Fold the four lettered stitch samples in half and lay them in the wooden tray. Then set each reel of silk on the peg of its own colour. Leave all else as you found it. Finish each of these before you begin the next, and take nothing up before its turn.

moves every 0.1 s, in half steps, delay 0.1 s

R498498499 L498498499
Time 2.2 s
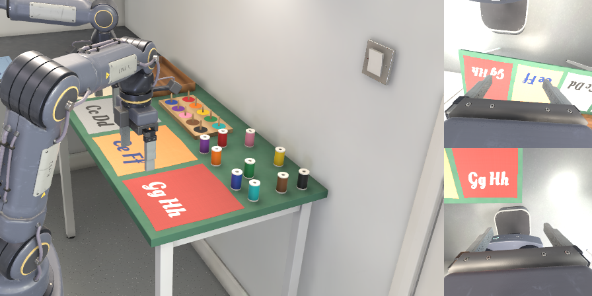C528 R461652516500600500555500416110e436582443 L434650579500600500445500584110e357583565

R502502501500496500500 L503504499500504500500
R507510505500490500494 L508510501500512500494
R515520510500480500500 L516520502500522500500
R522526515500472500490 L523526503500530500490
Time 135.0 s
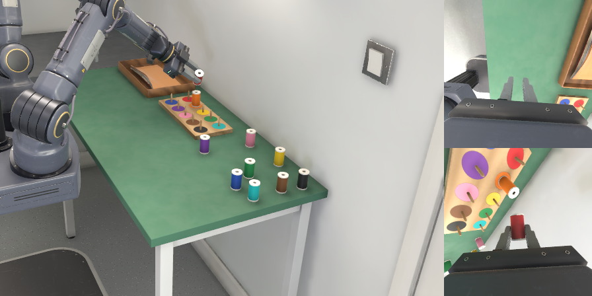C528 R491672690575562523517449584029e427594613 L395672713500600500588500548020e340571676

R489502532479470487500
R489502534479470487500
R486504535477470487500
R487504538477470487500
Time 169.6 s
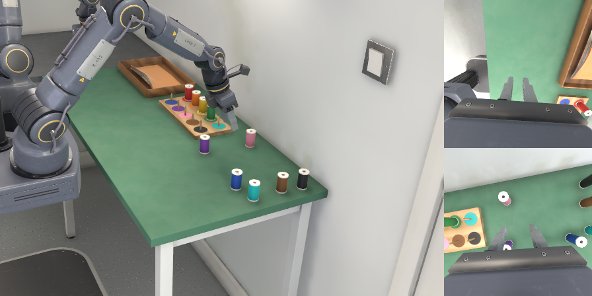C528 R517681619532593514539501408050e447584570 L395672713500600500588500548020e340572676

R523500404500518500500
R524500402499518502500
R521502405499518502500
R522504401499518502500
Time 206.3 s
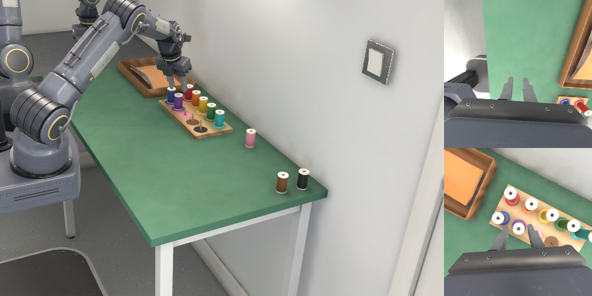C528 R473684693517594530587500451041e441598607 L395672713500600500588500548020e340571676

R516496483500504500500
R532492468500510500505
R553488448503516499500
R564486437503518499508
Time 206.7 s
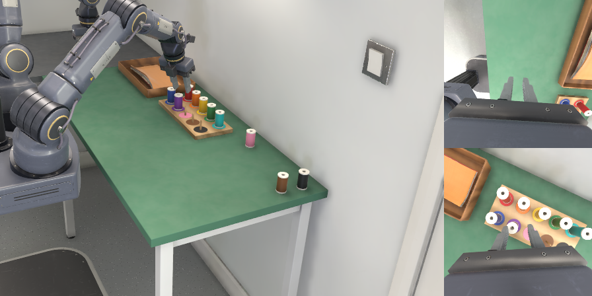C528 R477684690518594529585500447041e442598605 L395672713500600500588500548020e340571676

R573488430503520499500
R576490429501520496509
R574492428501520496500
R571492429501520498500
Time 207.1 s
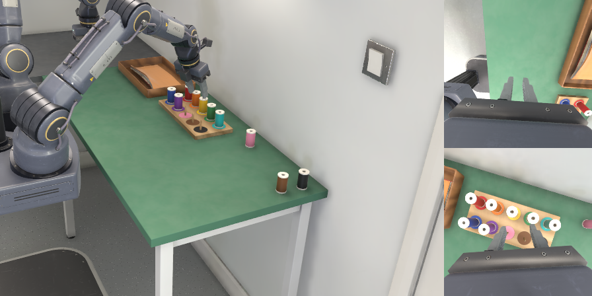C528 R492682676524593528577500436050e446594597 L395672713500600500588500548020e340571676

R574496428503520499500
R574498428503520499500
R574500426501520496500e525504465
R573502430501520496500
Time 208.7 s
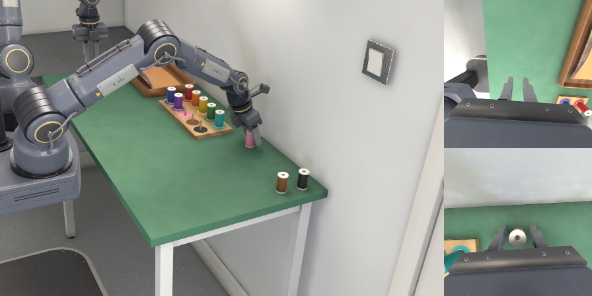C528 R537703640535591521551500414050e465609584 L395672713500600500588500548020e339572675

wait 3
R498498499
R497498501
hold
hold
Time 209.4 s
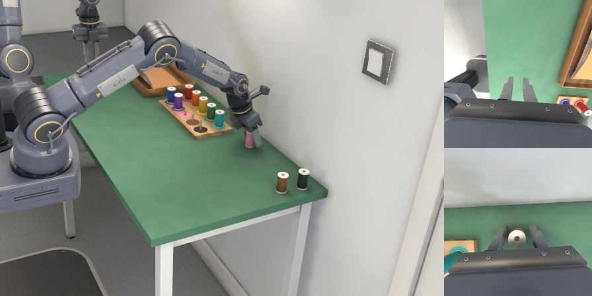C528 R537704641535591521551500414050e465609585 L395672713500600500588500548020e339572675

hold
R498498499500500500473
hold
hold
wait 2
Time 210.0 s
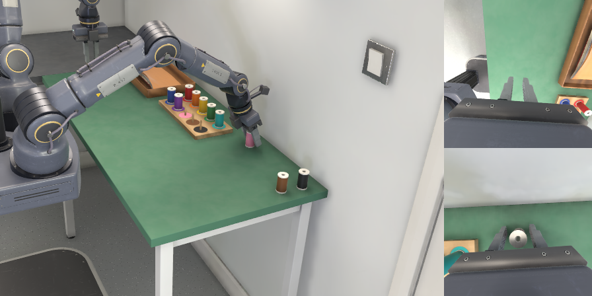C528 R537704641535591521551500414041e465609585 L395672713500600500588500548020e339572676

hold
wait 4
R499482497
R499464497
R497444501
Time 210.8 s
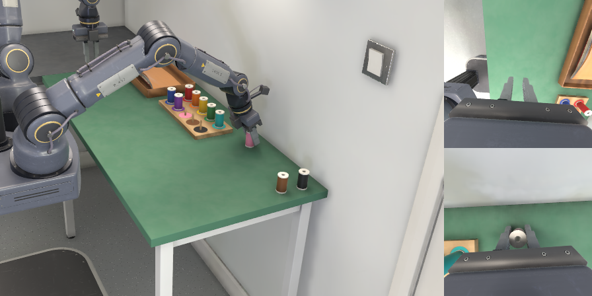C528 R537703641535591521551500414028e465609585 L395672713500600500588500548020e339572675

R494436504
R486430509500498500500
R474432516500496500500
R464448526500492500500
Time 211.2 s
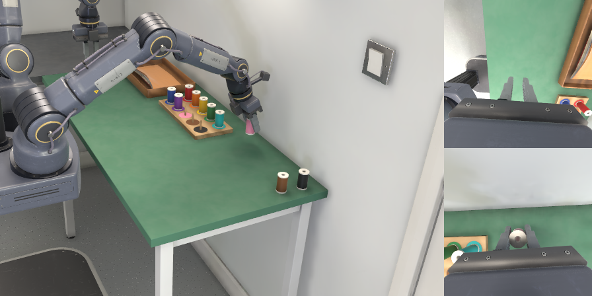C528 R535691642535591521552500414028e462603583 L395672713500600500588500548020e339572675

R454464535500488500500
R448478540500488500500
R444484542500488500500
R442490544500486500500
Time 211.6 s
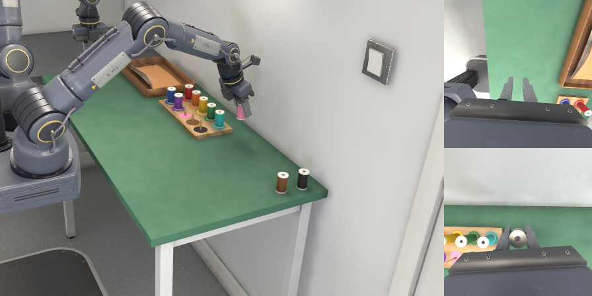C528 R527683648533591524558500418028e457597583 L395672713500600500588500548020e339572676

R439492545500484500500
R437494546500486500500
R436496548500486500500
R436498548500486500500
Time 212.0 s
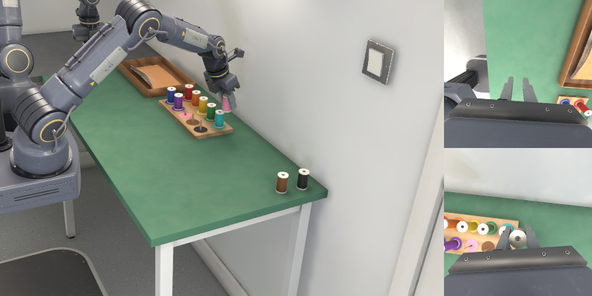C528 R515681658531591527565500424028e453594586 L395672713500600500588500548020e340572676

R439498545502486501500
R437500546502486501500
R436500548500484500500
R436502548500484500500
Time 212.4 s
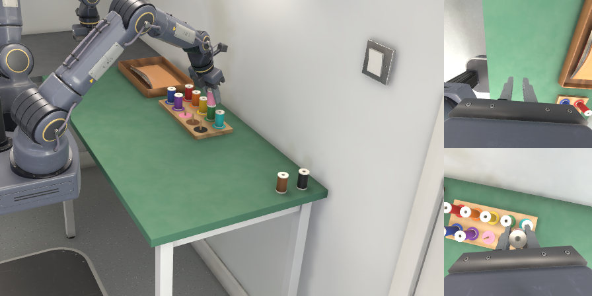C528 R502681667528591530573500431028e449592590 L395672713500600500588500548020e340572676

R440502543500486500500
R445504541500488500500
R450506538500490500500
R460520531502490501500
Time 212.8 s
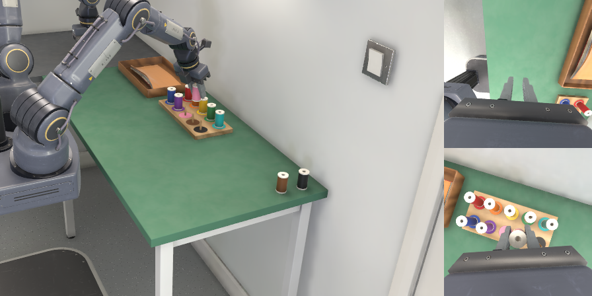C528 R490682677525591532579500439028e445592595 L395672713500600500588500548020e340572676

R467532523502492501500
R477534515500494500500
R486526509
R492514503
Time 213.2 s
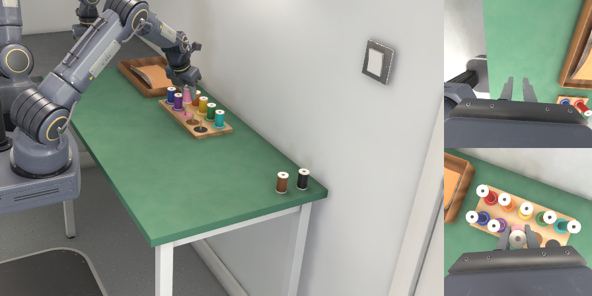C528 R483688682523591534583500444028e444594600 L395672713500600500588500548020e340572676

hold
hold
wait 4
R500498496
hold
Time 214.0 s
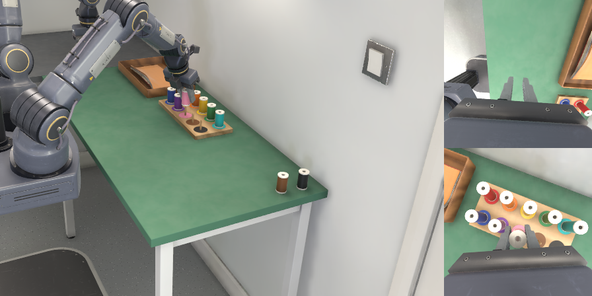C528 R482690683523591534583500444028e443595601 L395672713500600500588500548020e340572676

hold
hold
R499500497
R498502499
R498506499
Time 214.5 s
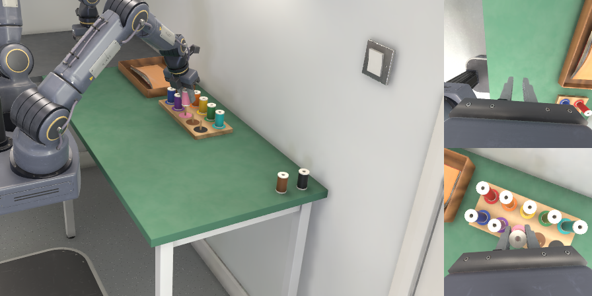C528 R482690683523591534583500444028e444595601 L395672713500600500588500548020e340572676

R499506497
R499508497
R499510497
R499512497
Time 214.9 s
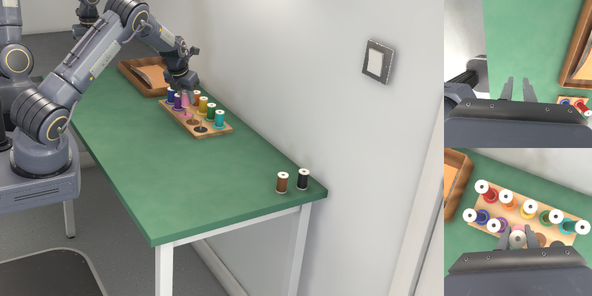C528 R482691683523591534583500444028e444596601 L395672713500600500588500548020e340572676

R499514497
R499520497
R499522497
R501520498
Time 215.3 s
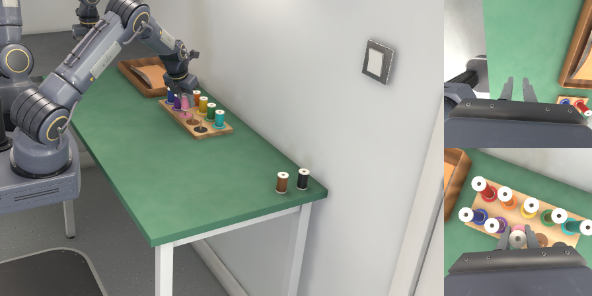C528 R482695683523591534583500444028e444597603 L395672713500600500588500548020e340572676

R501516498
R501512498
R499510497
R499506497
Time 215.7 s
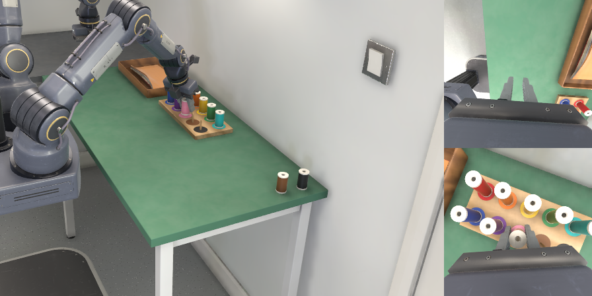C528 R482699683523591534583500444028e445599604 L395672713500600500588500548020e340572676

R499504497
hold
hold
hold
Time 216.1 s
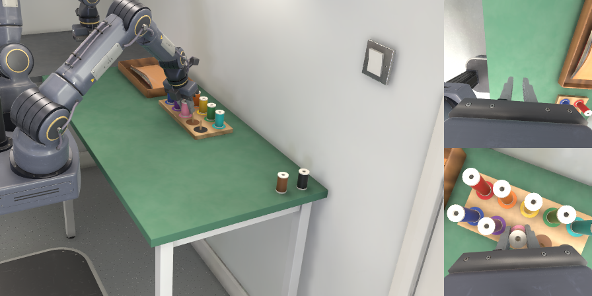C528 R482700683523591534583500444028e445600605 L395672713500600500588500548020e340572676

R499498497500500500512
hold
hold
hold
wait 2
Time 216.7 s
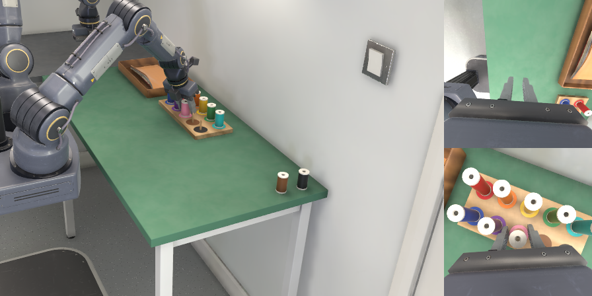C528 R482700683523591533583500444040e445600605 L395672713500600500588500548020e340572676

R499492497
R498482495
R496466494
R495452491
R495440491e498474471
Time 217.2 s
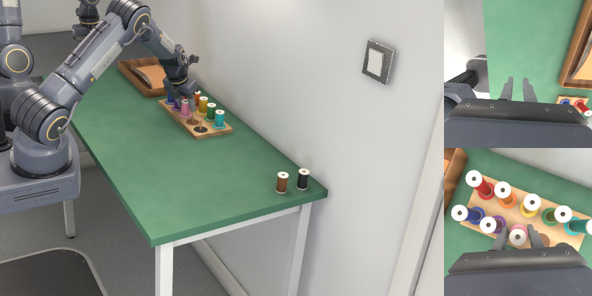C528 R481697683523591533583500444040e444598603 L395672713500600500588500548020e340572676

R494436489
R497450492
R498472495
hold
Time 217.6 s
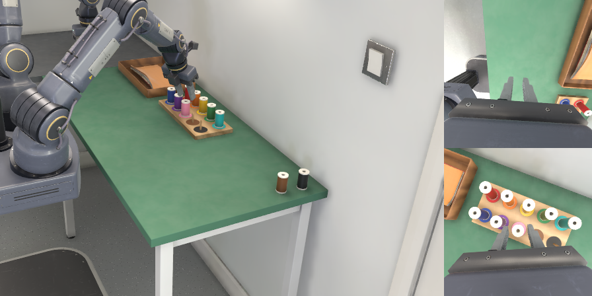C528 R480685681523591534583500444040e443592598 L395672713500600500588500548020e340571676

hold
hold
R509496482500504500500
R521494463500510500504
R539492440500516500500
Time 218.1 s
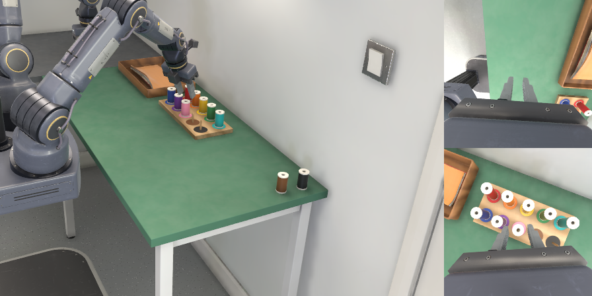C528 R481684680523591533582500443040e443592597 L395672713500600500588500548020e340571676

R549492425500520500506
R555492416500522500500
R555492414500522500508
R555492416500520500500
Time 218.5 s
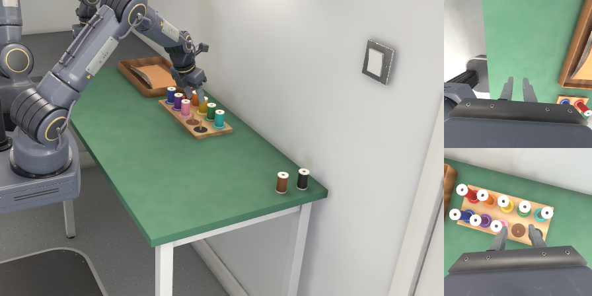C528 R490683667527591530574500433046e444588590 L395672713500600500588500548020e340571676

R552492417500520500500
R552494417500520500500
R552494417501522498500
R553496416500522500500
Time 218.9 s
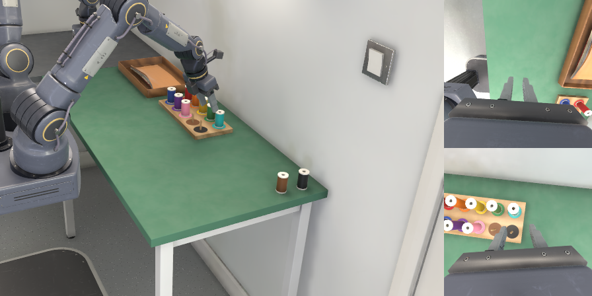C528 R502682650531591526564500423048e445585581 L395672713500600500588500548020e340571676

R552496417500520500500
R555496416500518500500
R555498416500518500500
R552498417500520500500
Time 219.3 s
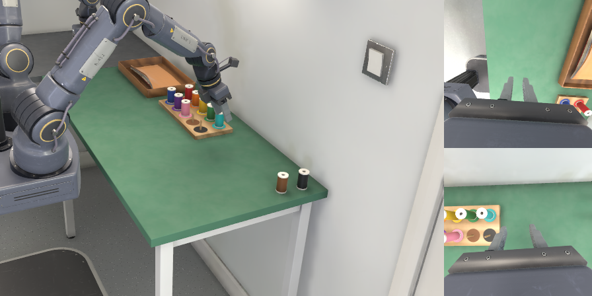C528 R513681634534591521552500415048e447584574 L395672713500600500588500548020e340571676

R553498416500520500500
R554500414500518500500
R556502413500518500500
R555502414500518500500
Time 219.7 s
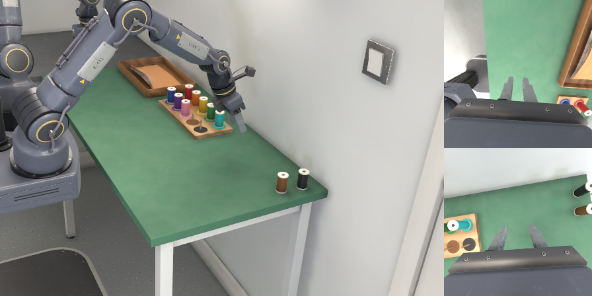C528 R524681617537591517540501409048e450585567 L395672713500600500588500548020e340571676

R553500416499518497500
R552502417499518497500
R552504417500518500500
R551506419500516500500
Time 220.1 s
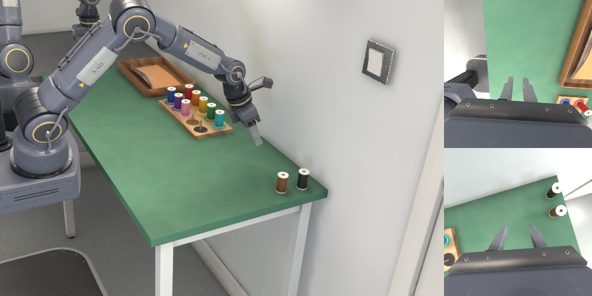C528 R536682600539591512528500404048e453587562 L395672713500600500588500548020e340571676

R551506419500516500500
R547510424500516500500
R547518424500516500500
R540540443500510500500
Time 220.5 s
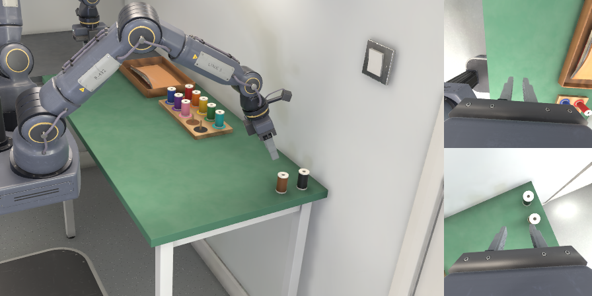C528 R547683584540592507517500401048e458592557 L395672713500600500588500548020e340571676

R533558461499506497500
R522568483
R517568496
R512558503
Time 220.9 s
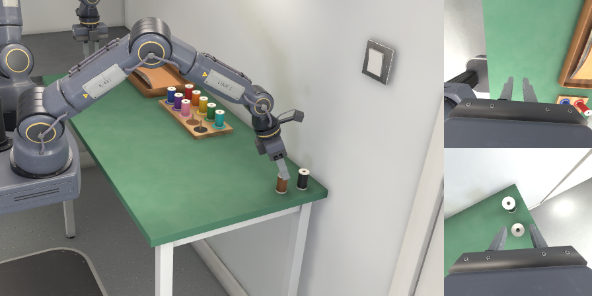C528 R554694575541591505512500401048e465600556 L395672713500600500588500548020e340571676

R509542506
R503522503
hold
hold
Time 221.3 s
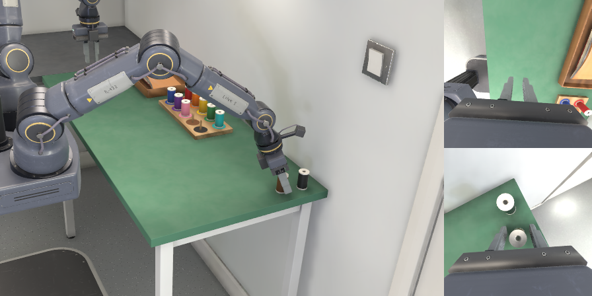C528 R556704576541591505512500401048e469606558 L395672713500600500588500548020e340571676

R498498499
hold
hold
hold
R497498501
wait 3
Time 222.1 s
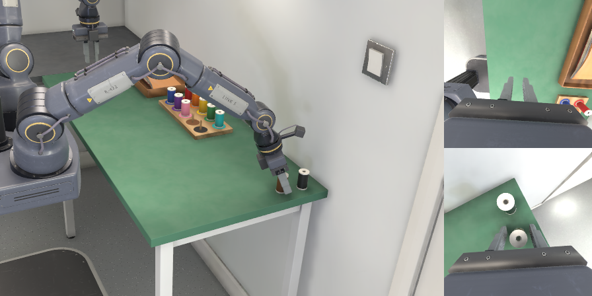C528 R556704576541591505512500401048e469606558 L395672713500600500588500548020e340571676

R498498499500500500475
hold
hold
hold
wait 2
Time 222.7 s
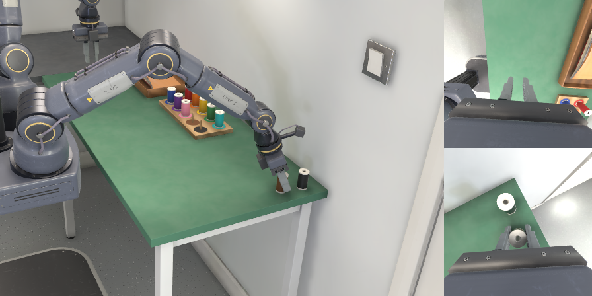C528 R556704576541591505512500401029e469606558 L395672713500600500588500548020e340571676

hold
R500498500500500500494
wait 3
R498482499
R498464499
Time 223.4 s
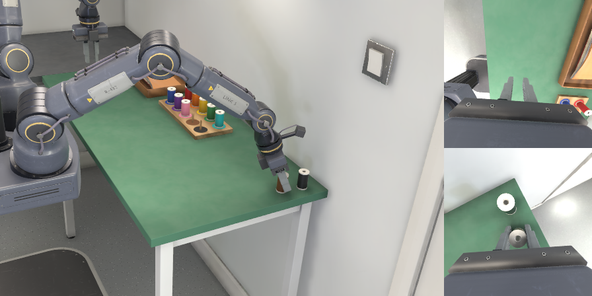C528 R556704576541591505512500401029e469607558 L395672713500600500588500548020e340571676

R497444501
R494436504
R488428515500498500500
R480432524500494500500
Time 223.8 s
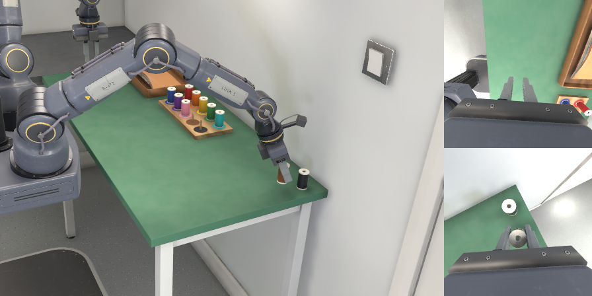C528 R556694576541591505512500401029e466602557 L395672713500600500588500548020e340571676

R472450538500490500500
R467468545502488501500
R464482552502488501500
R462488554500488500500
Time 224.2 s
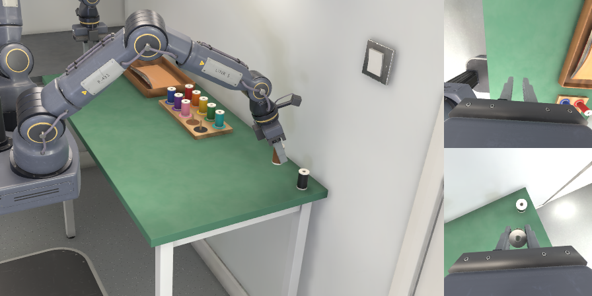C528 R551684583540591507518500402029e461595558 L395672713500600500588500548020e340571676

R458492557500486500500
R457492558500486500500
R457492560500486500500
R455494564500486500500e487488512
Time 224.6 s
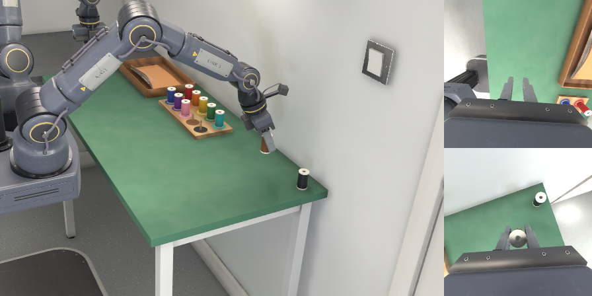C528 R543682594539591511526500404029e457591561 L395672713500600500588500548020e340571676

R455496564500486500500
R453496565500484500500
R453496565500484500500
R453496565502484501500
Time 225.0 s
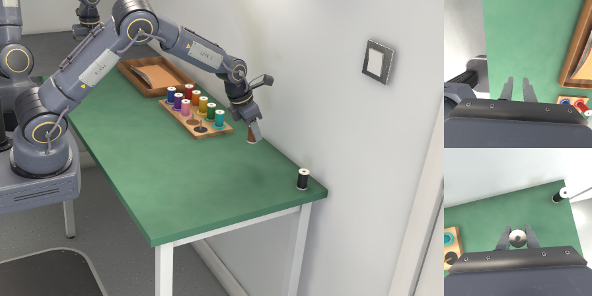C528 R534682608538591515536500407029e454588564 L395672713500600500588500548020e340571676

R453498565502484501500
R453498565500484500500
R453498563500486500500
R454498561500486500500
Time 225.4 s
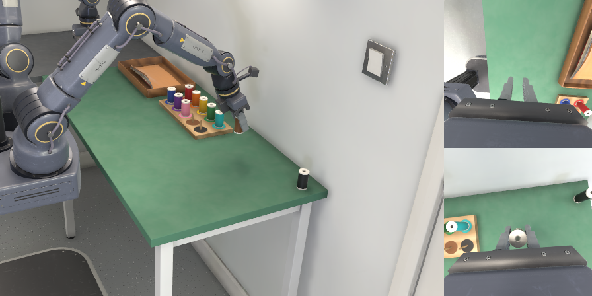C528 R524681621536591519547500412029e451586568 L395672713500600500588500548020e340571676

R454498561500484500500
R454498561500484500500
R453500565500484500500
R453500565500486500500
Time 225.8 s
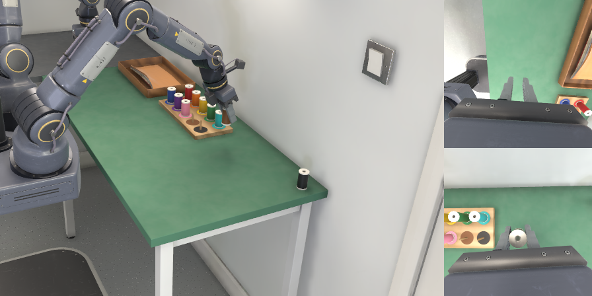C528 R515681634534591523556500417029e449586573 L395672713500600500588500548020e340571676

R452500567500484500500
R453498563502484501500
R454500561502484501500
R455500560500486500500
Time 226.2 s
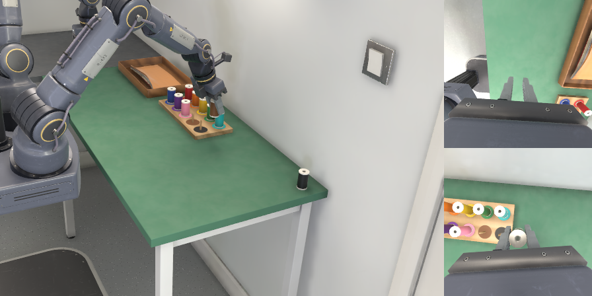C528 R505681647531591526565500424029e447586579 L395672713500600500588500548020e340571676

R458500557500488500500
R458502557500486500500
R463502550500488500500
R466506547500488500500
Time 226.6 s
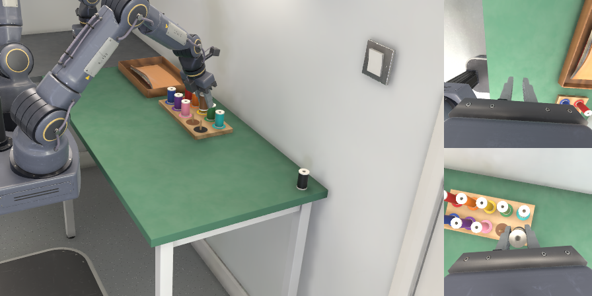C528 R497682660528591529572500430029e445587585 L395672713500600500588500548020e340571676

R472520538502490501500
R477534532502492501500
R483534521
R488526515501496498500
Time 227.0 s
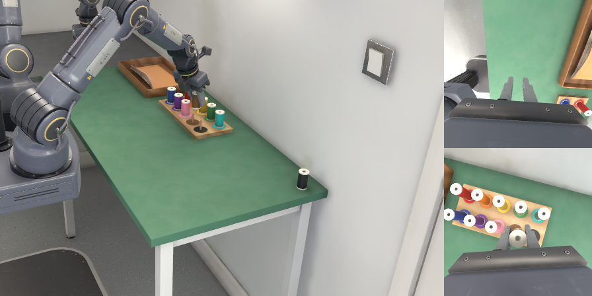C528 R491686668526591531576501436029e445590591 L395672713500600500588500548020e340571676

R493512506
hold
R499498497
hold
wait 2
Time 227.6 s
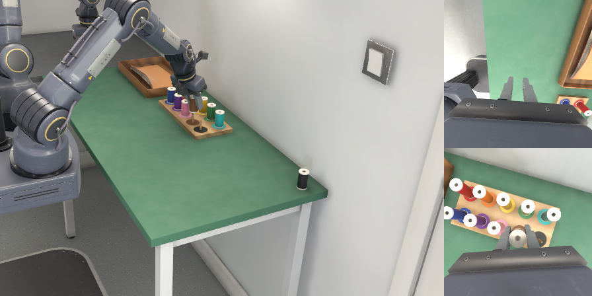C528 R489690670526591532578500437029e445592594 L395672713500600500588500548020e340571676

hold
R501498496
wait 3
R497498497
R495502496
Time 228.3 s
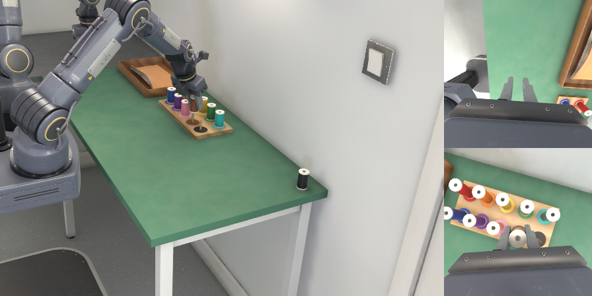C528 R489690670526591532578500437029e445592594 L395672713500600500588500548020e340571676

R495504496
R495508496
R497508497
R499510497
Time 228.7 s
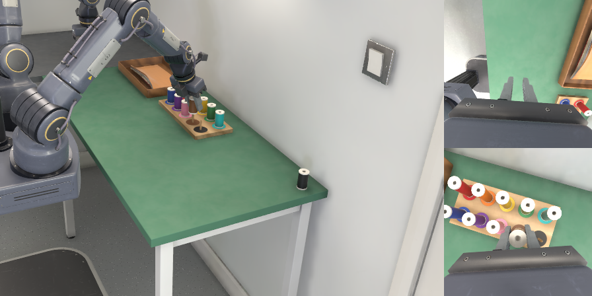C528 R489691670526591532578500437029e445591594 L395672713500600500588500548020e340571676

R499512497
R499516497
R499520497
R499520497
